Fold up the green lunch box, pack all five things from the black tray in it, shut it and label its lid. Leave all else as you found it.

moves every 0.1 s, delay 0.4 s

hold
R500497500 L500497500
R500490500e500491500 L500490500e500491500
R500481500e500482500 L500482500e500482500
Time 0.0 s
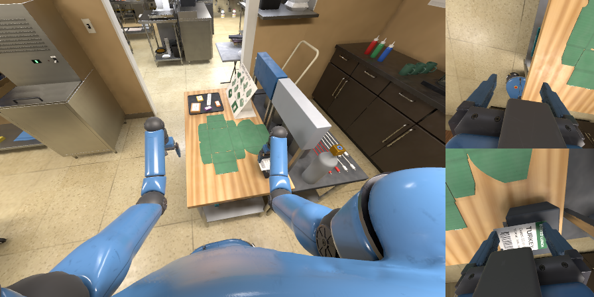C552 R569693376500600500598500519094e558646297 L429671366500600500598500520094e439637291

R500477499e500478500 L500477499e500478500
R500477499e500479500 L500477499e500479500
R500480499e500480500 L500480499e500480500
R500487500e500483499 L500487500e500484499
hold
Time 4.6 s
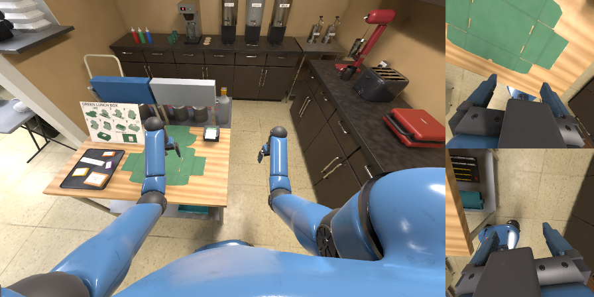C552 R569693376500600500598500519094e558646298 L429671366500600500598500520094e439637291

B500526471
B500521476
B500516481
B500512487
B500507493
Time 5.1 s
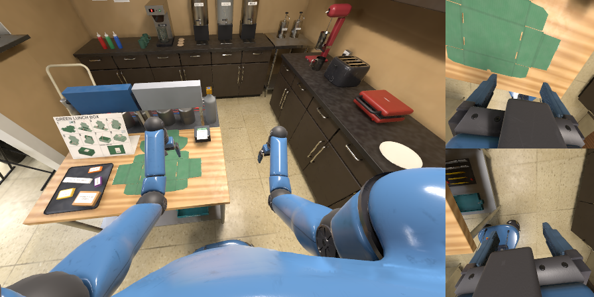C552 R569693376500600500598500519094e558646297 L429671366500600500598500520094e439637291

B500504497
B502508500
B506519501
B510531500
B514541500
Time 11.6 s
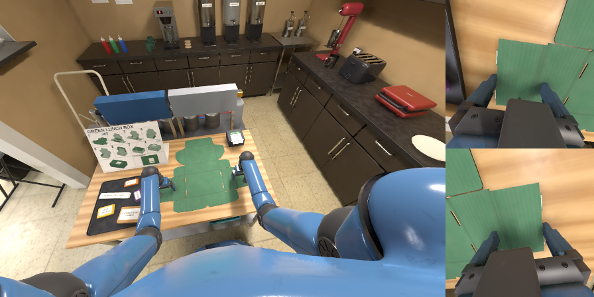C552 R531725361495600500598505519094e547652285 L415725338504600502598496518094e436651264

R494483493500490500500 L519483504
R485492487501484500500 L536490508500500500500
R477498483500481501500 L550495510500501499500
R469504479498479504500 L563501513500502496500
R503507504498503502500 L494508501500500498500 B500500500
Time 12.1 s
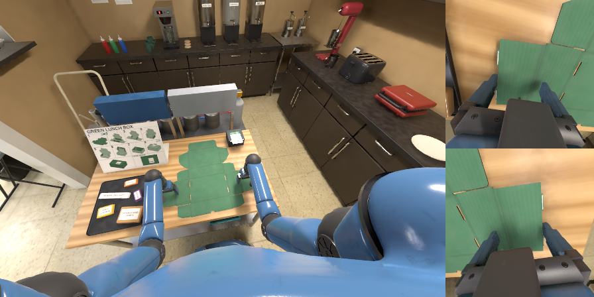C552 R537720354496600500597504524094e549654276 L421720333504600501598496520092e440654255

L473524497500500493514
L485518501
hold
L500497496
hold
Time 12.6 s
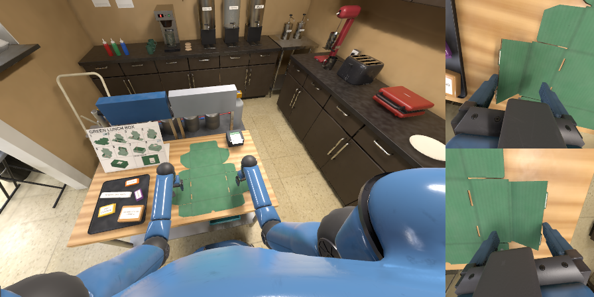C552 R537716355505600506594494534094e547655274 L424714336491600499597509521090e442653260

R502493497 L503494498501500500496
R500482500500499500500 L508486502500501499500
R496478499500496500500 L517483506500501498500
R490486492500489499500 L531490509500502497500
R486495486500483499500 L542498509500502497500
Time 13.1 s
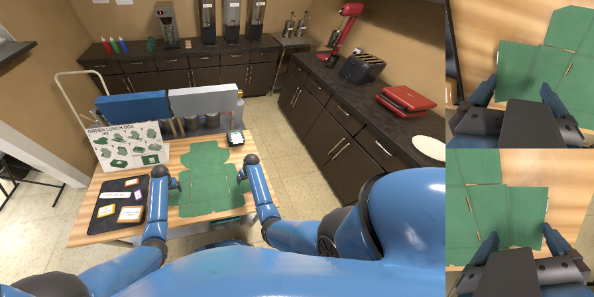C552 R537716354501600503594498535094e549655274 L426716335497600500598503521094e442654257

R485498483500481500500 L547502508501501498500
R484499482500481500500 L548504507501501498500
R484500484501482500500 L547506508
R484501485501482500500 L541508508
R482501485500482500500 L532506508
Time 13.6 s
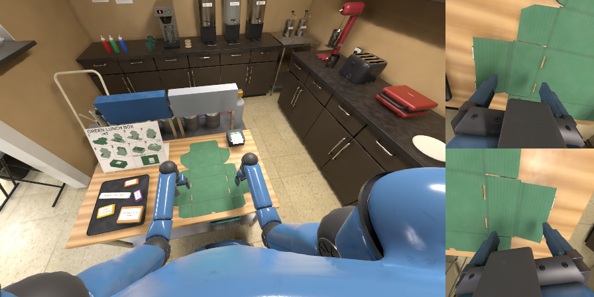C552 R533709348501600503586498552094e549655269 L441711337500600501598500519090e445654256

R481502483500482500500 L520504504
R480502482500482500500 L509501502
R480502482500481500500
R480502483500481500500
R480503483500482500500
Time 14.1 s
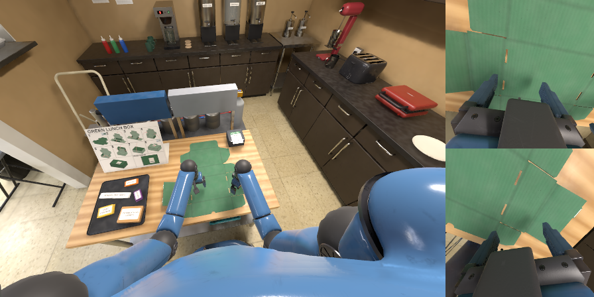C552 R523710339500600504562497578094e549656262 L462714342501600501598499518090e450652261

R480504483500482500500
R479504484501482500500
R479503484501482500500
R480502482500481500500 L500500499
R480503482500481500500
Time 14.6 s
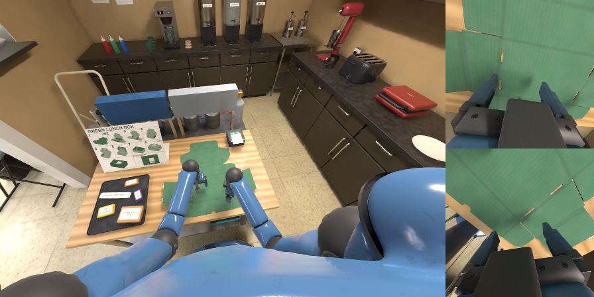C552 R513711330499600504531496595094e551657258 L464714342502600501598498518090e451652262

R481503484500483500500
R483502486500485500500
R487502489500488500500
R493501494500494500500
hold
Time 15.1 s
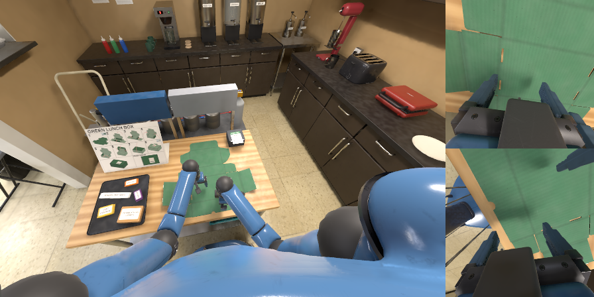C552 R501713321498600505496495600094e552657255 L464714342502600501598498518090e451652262

R500500500
hold
hold
hold
L501500500
hold
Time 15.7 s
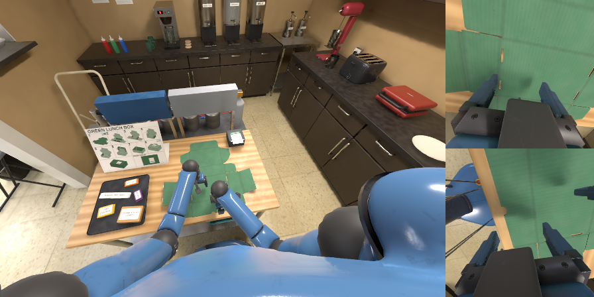C552 R497714317498600505482495598094e552657255 L464714342502600501598498518090e451652262

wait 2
R501511502 L501514503499500501500
R502522503500499499500 L501527504
R501523504 L500526503499499501500
R501520503 L500519502
R501516502 L501516499
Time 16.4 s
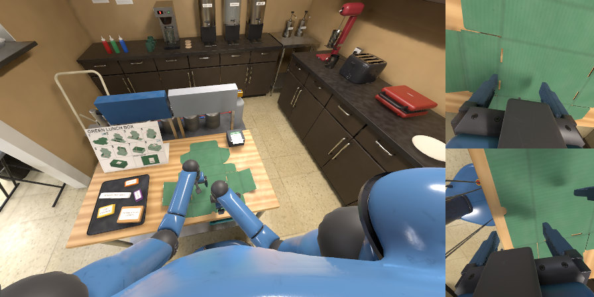C552 R497714317498600505482494598094e552657255 L464715342501600501598498518090e451652262

R500512501 L501515496
L501515495
R499504501
L501516495
hold
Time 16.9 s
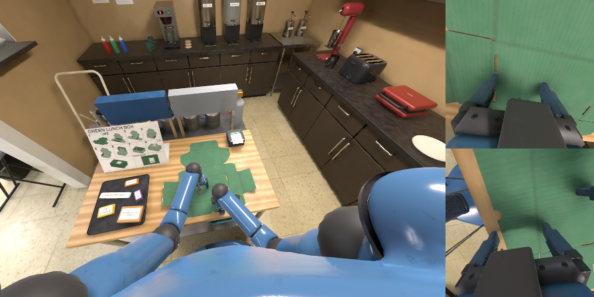C552 R497725319499600505481495598094e551657257 L464725344500600500598500519090e451651267

R499504502
R499503505 L501515494
R498502510 L501514492
R497501514 L502513491
R497500514 L502514489
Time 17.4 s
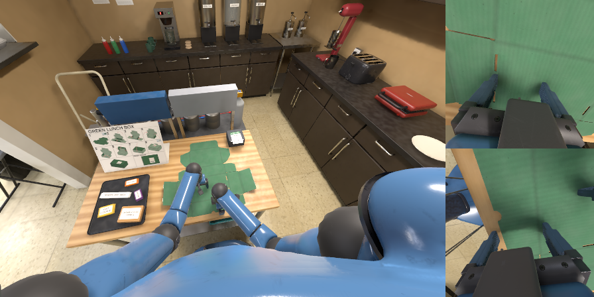C552 R497726319499600504481496598094e550657258 L464725345500600501598500519090e451651268

R498500510
R498499509
R498496509505501501500
R497491509508501502500
R497484508512500503500
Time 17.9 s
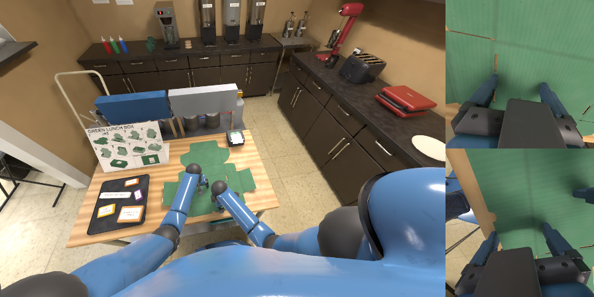C552 R497726322500600503480497598094e549657260 L464725344500600502598500519091e451651266

R496480509513500503500
R496480510510501503500
R496482510
R497492499501501501500 L501514492
R500504488498501500500 L501514493
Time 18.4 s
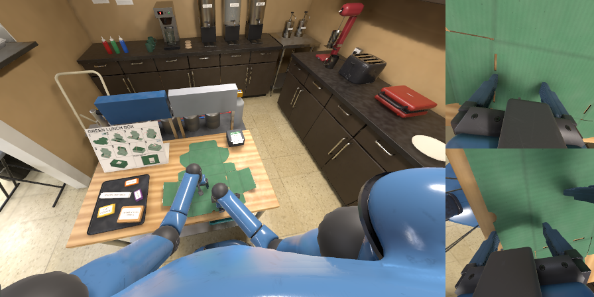C552 R497722322498599513480486597094e551657257 L464725344499600502598500519091e451651266

R503521486493500499500
R501528494490500499500
R500519502493500499500
R499506506
R498501512500500500500
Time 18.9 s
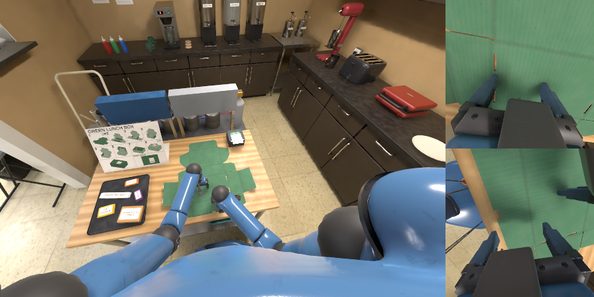C552 R497719319497599515481485597094e554657253 L465725344500600501598500519091e452651266

R497499517
R497494513504500501500
R499487508508501502500
R498478509511501502500
R497473512511500502500
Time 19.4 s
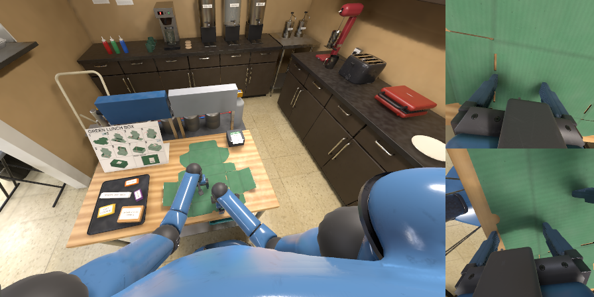C552 R497725322499600506481494598094e550657258 L465725344500600501598500519091e452651267

R496472517
R495474522
R493481529
R493489534
R493495536
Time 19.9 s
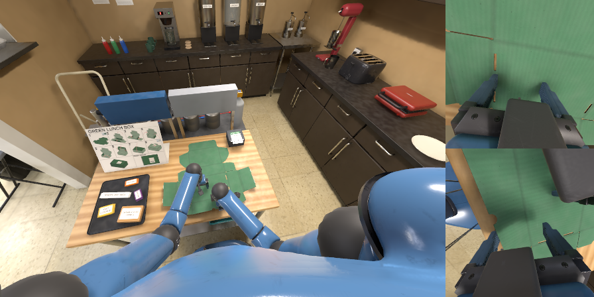C552 R496716324497598518481481596094e552657256 L464725344500600501598500519090e451651267

R494500535
R494505533502501500500
R494509531
R495512526
R497513519
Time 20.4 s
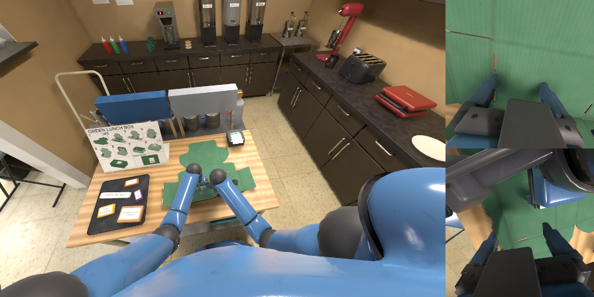C552 R493708338496598518481481596094e545656264 L465725344500600501598500519090e451651267

R499509511
hold
hold
hold
R504494492501498500500
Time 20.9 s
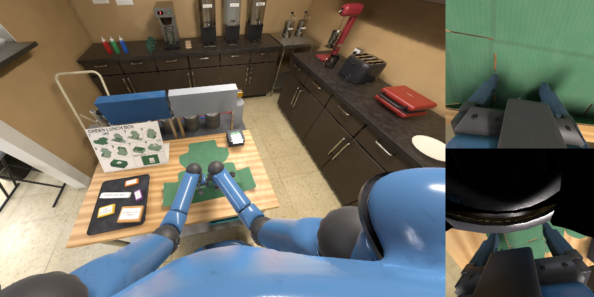C552 R491713351496598519482481596094e539654274 L465725344500600501598500519090e452651267

R507486480500496500500
R511488470496497499500
R515494467492499497500
R524503474490503497500
R533511484491506498500
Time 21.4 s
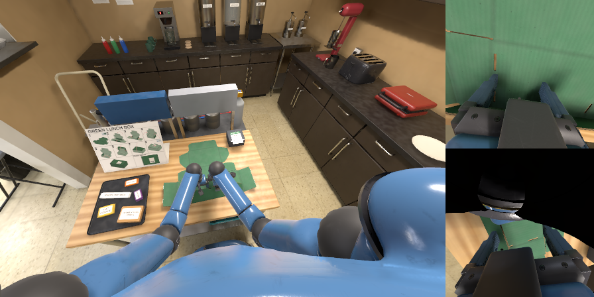C552 R492711348495598519480480596094e540654273 L465725344500600501598500519090e452651266

R539519495493510499500
R542524504495514500500
R544525508496516500500
R542523510497515499500
R535514520498511499500
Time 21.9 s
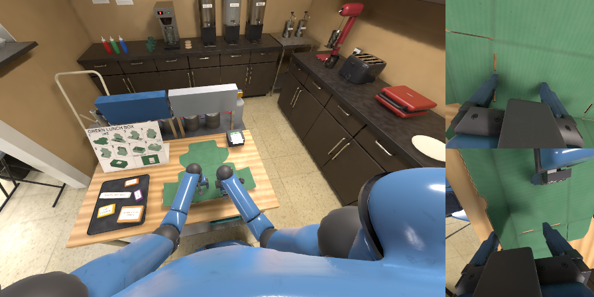C552 R505712335499600506484494599094e546656265 L465725344500600501598500519090e452651266

R524504532499506499500
R510499539500505499500
R498498540500506499500
R491498531500510500500
R489499520501515500500
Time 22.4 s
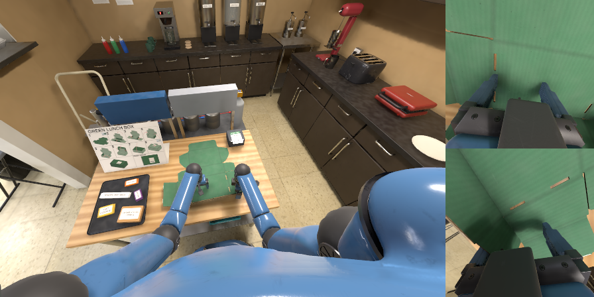C552 R526722343499600500509501600094e549656265 L465725344500600501598500519090e451651267

R491500511501518500500
R494500505500518500500
R495500501500518500500
R494500498500518500500
R493501495500518500500
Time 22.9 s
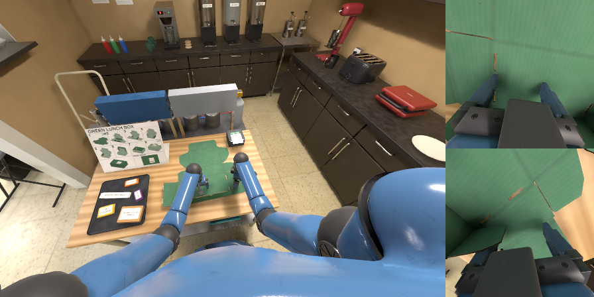C552 R524721358500600500528500596094e545653281 L465725344500600501598500519090e451651266

R493501492499518500500
R492502489499518500500
R492502488500518500500
R492502487500518500500
R493502485500518500500
